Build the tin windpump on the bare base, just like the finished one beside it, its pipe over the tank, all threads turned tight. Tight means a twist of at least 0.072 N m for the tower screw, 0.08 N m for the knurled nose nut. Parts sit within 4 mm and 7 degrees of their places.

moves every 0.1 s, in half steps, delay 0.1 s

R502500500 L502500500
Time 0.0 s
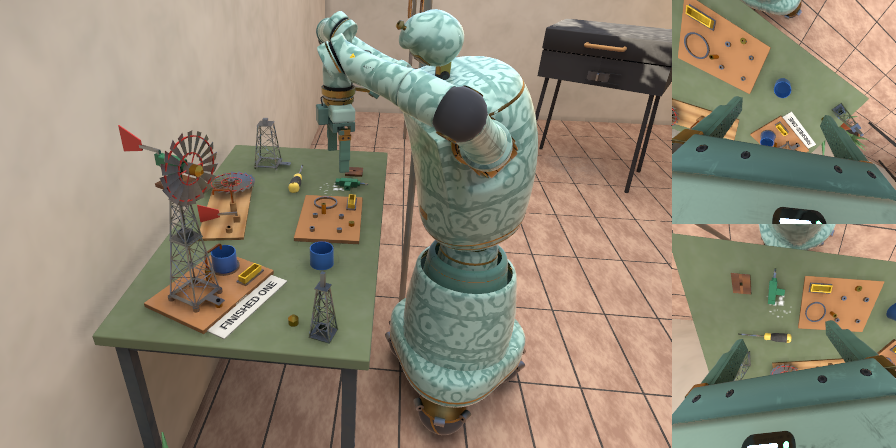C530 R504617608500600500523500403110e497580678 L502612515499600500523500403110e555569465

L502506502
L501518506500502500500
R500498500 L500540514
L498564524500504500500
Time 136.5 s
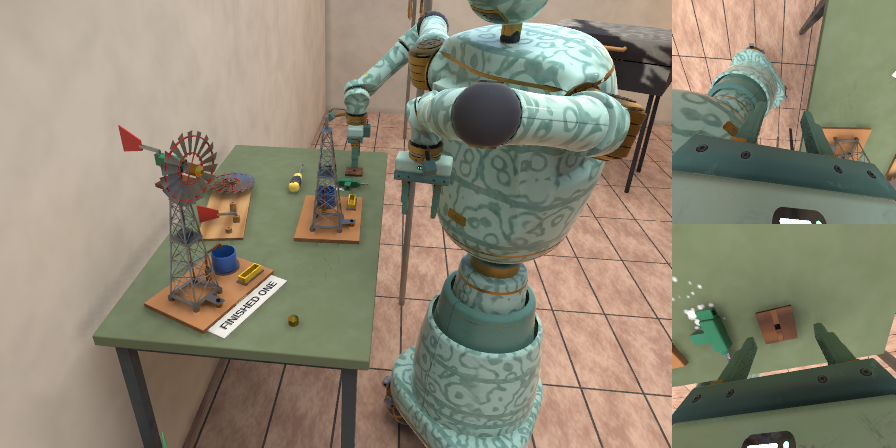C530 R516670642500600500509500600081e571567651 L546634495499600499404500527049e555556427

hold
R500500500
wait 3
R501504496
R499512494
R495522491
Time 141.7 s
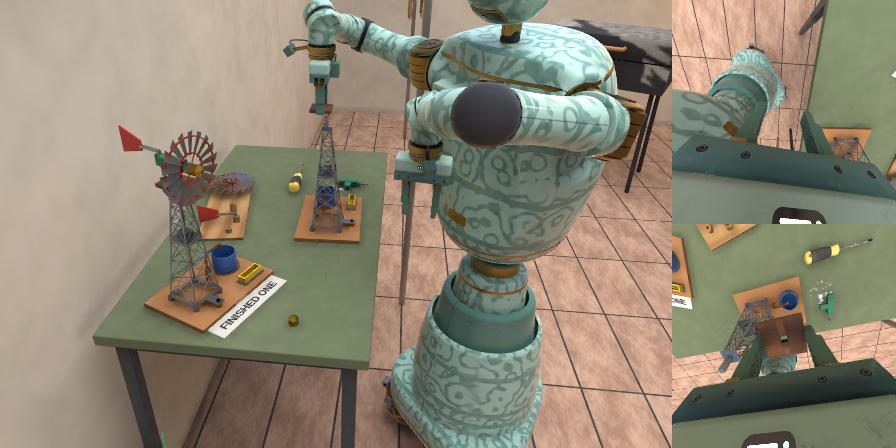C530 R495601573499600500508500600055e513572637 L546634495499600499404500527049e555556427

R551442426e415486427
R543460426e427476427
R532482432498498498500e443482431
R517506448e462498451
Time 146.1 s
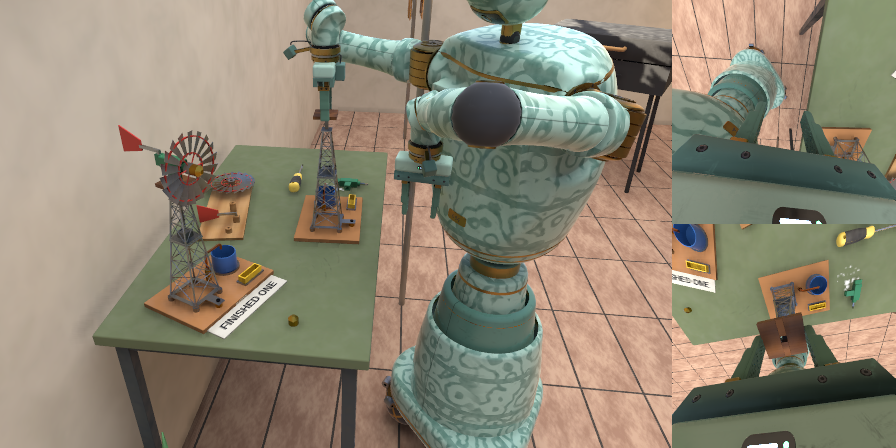C530 R496600552501600500506500600055e496573620 L546634495499600499404500527049e555556427

R500500502
R498500500
hold
R500500498
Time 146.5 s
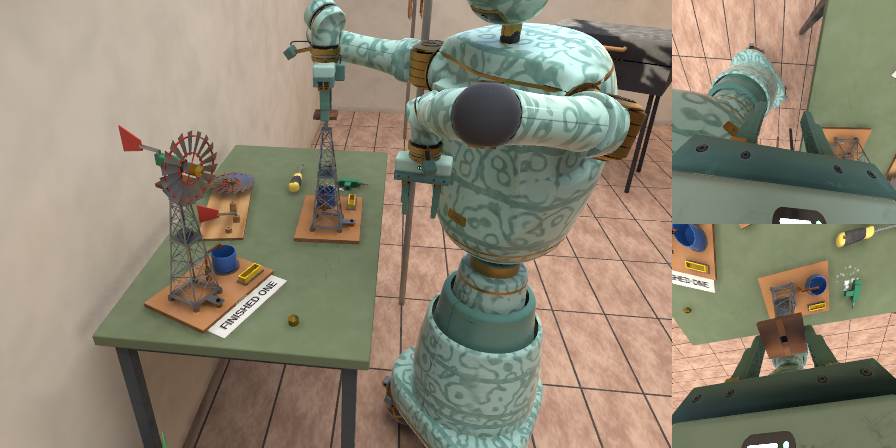C530 R496601553501600500506500600055e496573620 L546634495499600499404500527049e555556427

R502500498
hold
R504500501
hold
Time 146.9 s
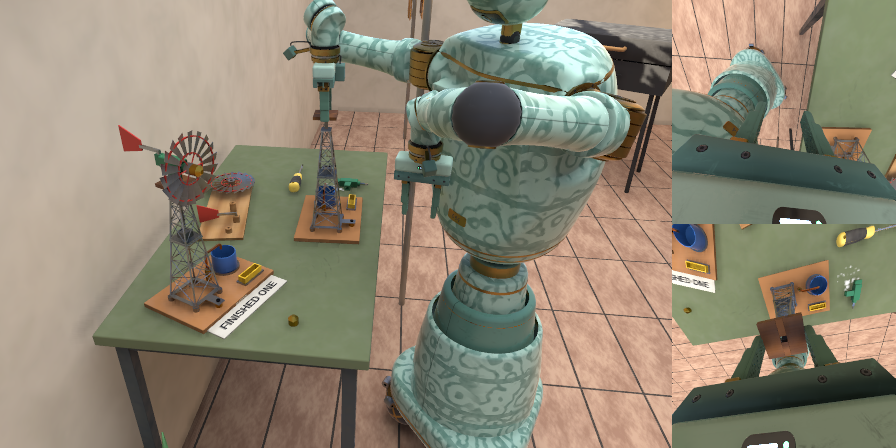C530 R496601552501600500506500600055e496573620 L546634495499600499404500527049e555556427

R502500502
R500500502
R498500502
hold
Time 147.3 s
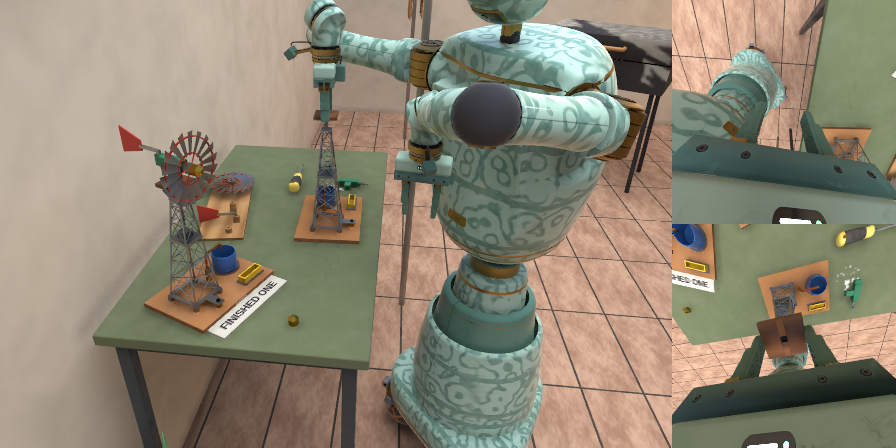C530 R496601553501600500506500600055e497573621 L546634495499600499404500527049e555556427

R498500500
R500502498
hold
R502504500
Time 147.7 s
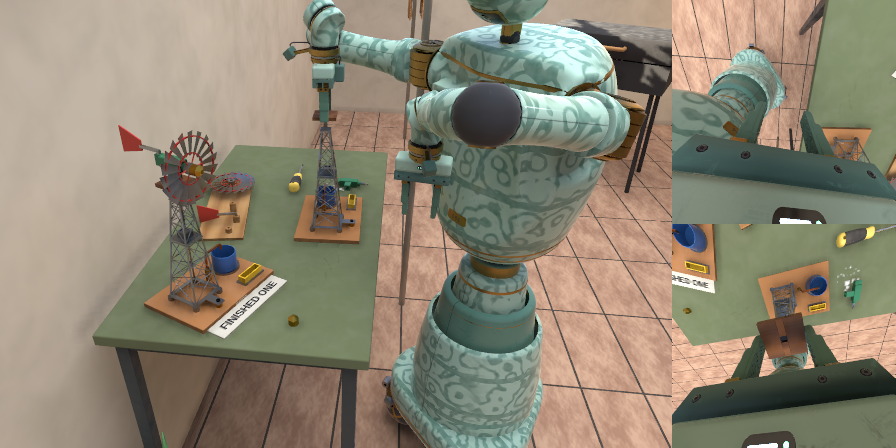C530 R496601552501600500506500600055e496573620 L546634495499600499404500527049e555556427

R502504500
hold
R502500500
hold
hold
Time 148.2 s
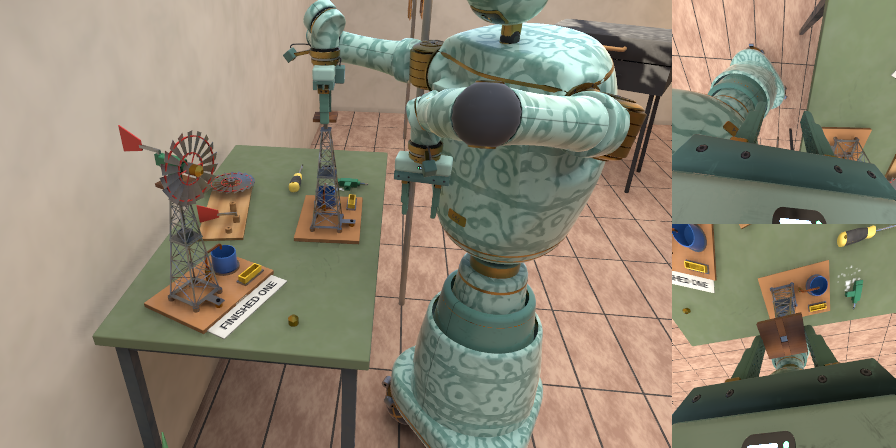C530 R496602552501600499506500600055e497573621 L546634495499600499404500527049e555556427

R502504500
R502510500
R502518500
R500522500
R500522500
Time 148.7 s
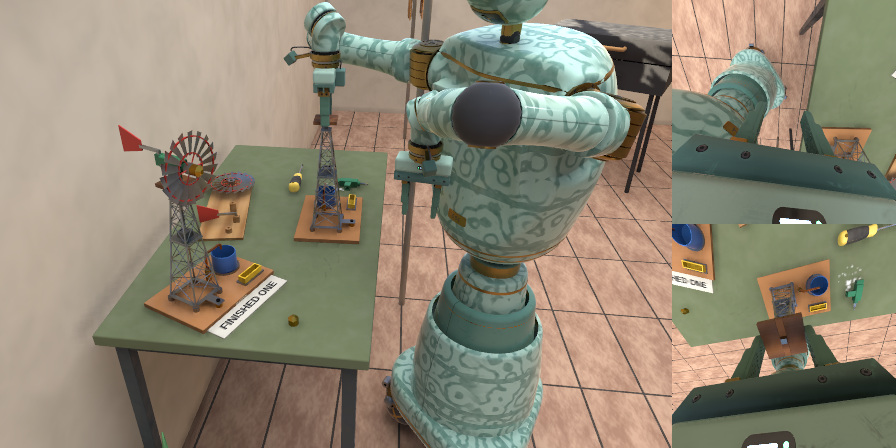C530 R496605552501600500506500600055e497575621 L546634495499600499404500527049e555556427

R500520500
R502514500
R502508500
hold
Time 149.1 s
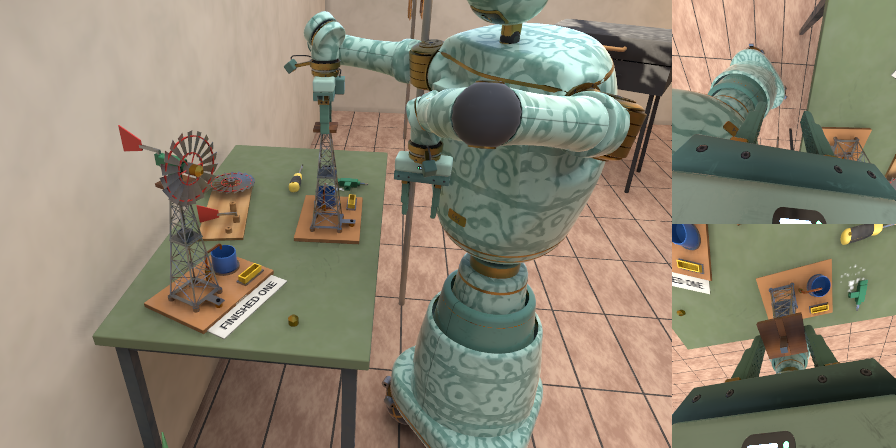C530 R496608552501600500506500600055e498576622 L546634495499600499404499527049e555556427

hold
R500504500500500500511
hold
hold
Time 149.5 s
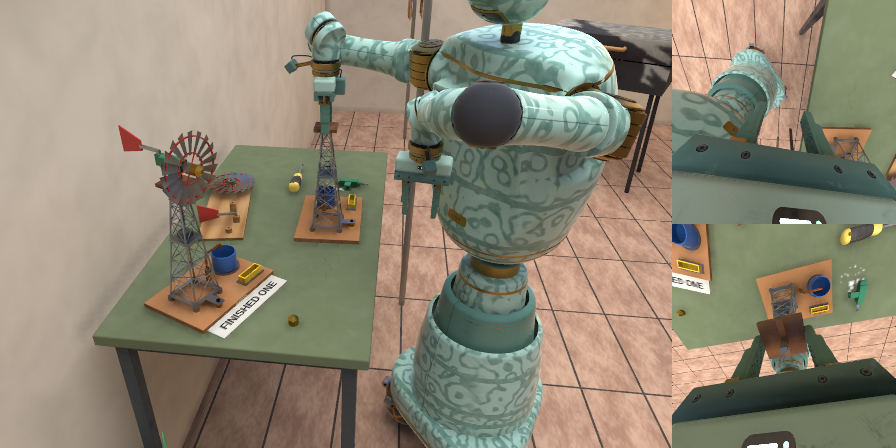C530 R497609552500600500506500600066e498576622 L546634495499600499404500527049e555556427

hold
hold
R500492500
R500482500
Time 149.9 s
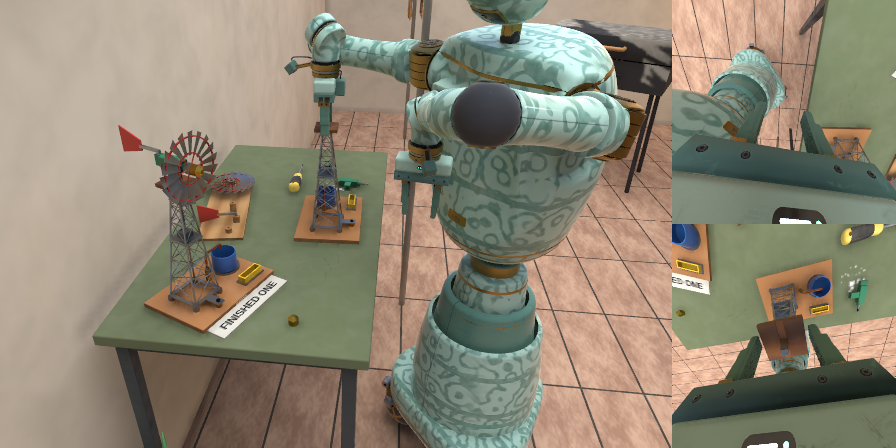C530 R496609552501600500506500600066e498576622 L546634495499600499404500527049e555556427

R493470503
R485462506498500498495
R467466515497502495500
R453482524495502493494
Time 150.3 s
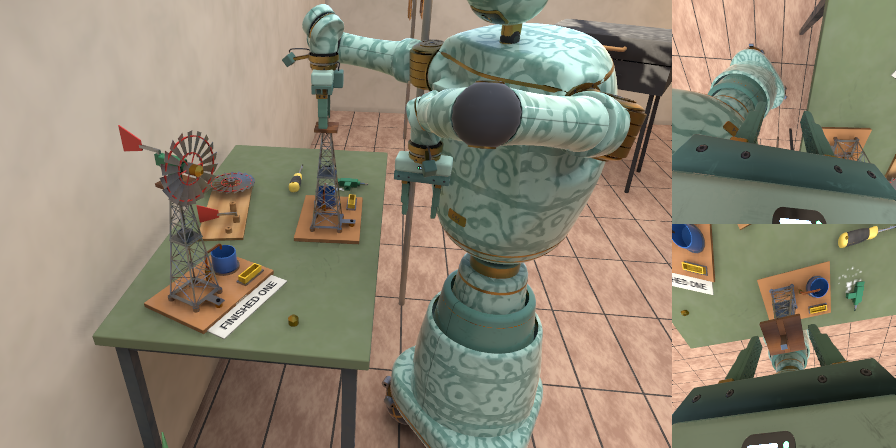C530 R494603553502600499506501600061e498573622 L546634495499600499404500527049e555556427

R443510537495504493500
R444536545497504493496
R457560551497504495500
R470574556498504498497
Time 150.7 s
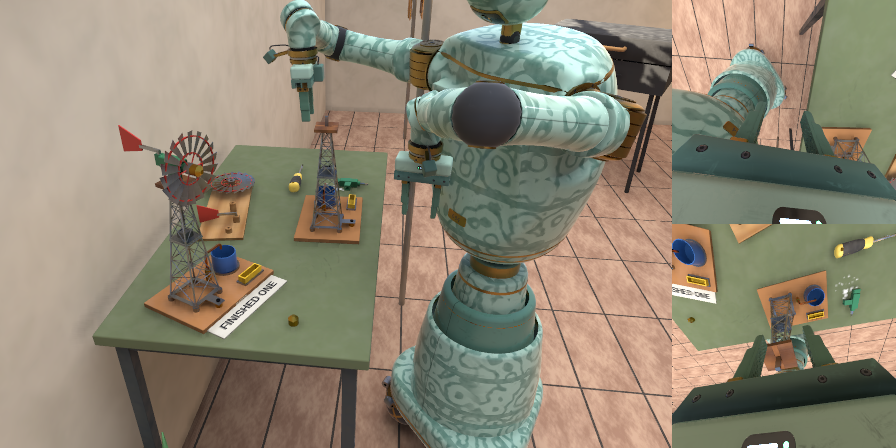C530 R482606561507600495509504600052e504575629 L546634495499600499404500527049e555556427

R486582560500504500500
R497582562502504502497
R507582564
R515580567502502502500
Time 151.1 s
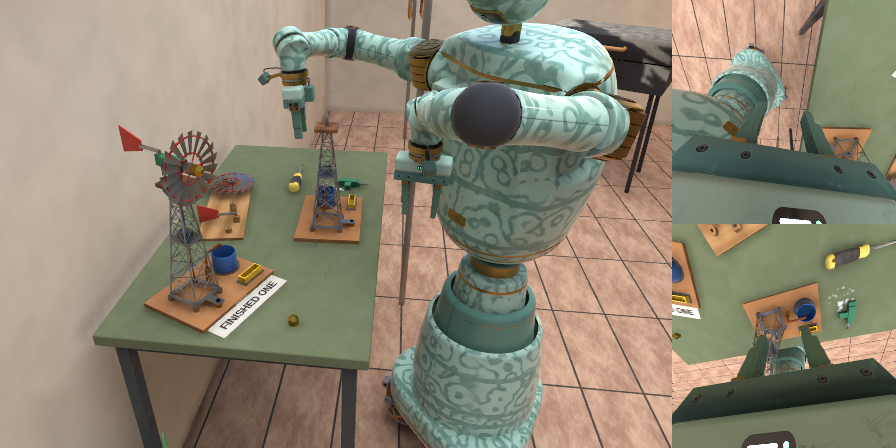C530 R479623573508600495511504599046e515574638 L546634495499600499404500527049e555556427

R525578569502502502500
R531576570503502505497
R534572571503502505500
R540570572503502505500e561482525
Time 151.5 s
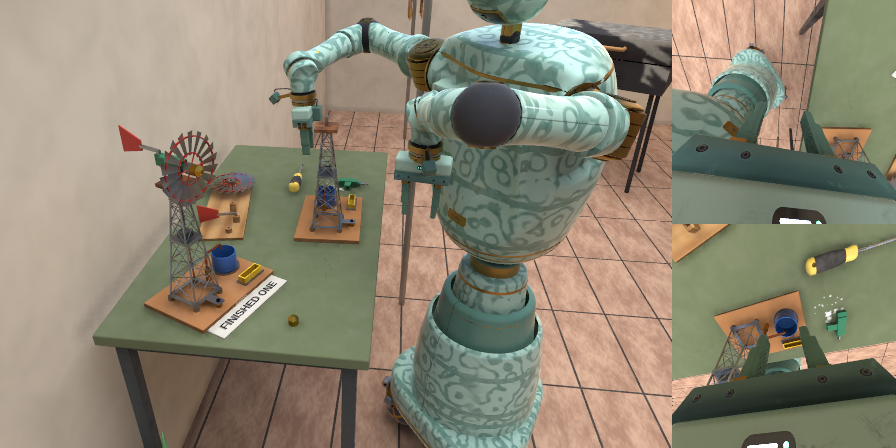C530 R484641587506600496513503599043e528569645 L546634495499600499404500527049e555556427

R544566573503502505500
R548562573503502505500
R554558574503502505500
R555554572
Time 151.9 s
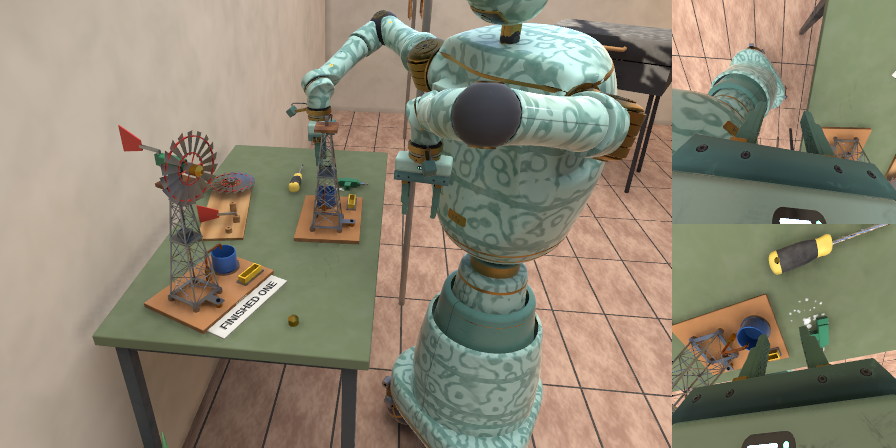C530 R493655603503600498514501599043e540565649 L546634495499600499404500527049e555556427

R551548568504500503500
R548540561504500503500
R537528543e532494505
R522516526
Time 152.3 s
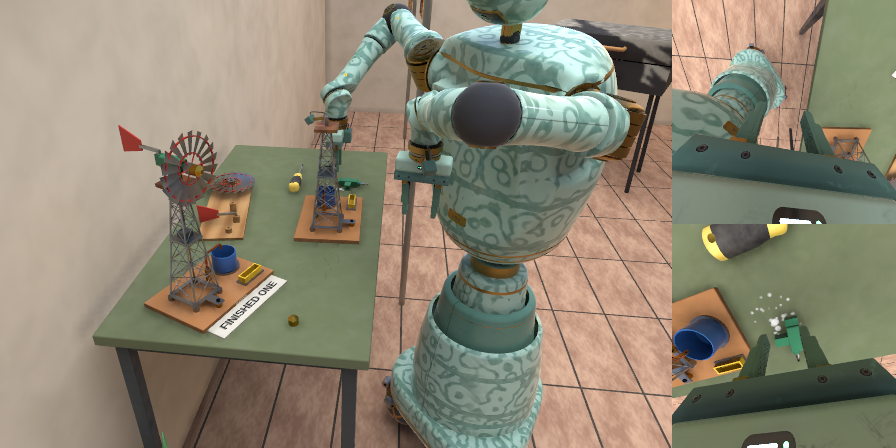C530 R503665616501600500515500599043e547562650 L546634495499600499404500527049e555556427

R510506512
R503502505
R502500502
hold
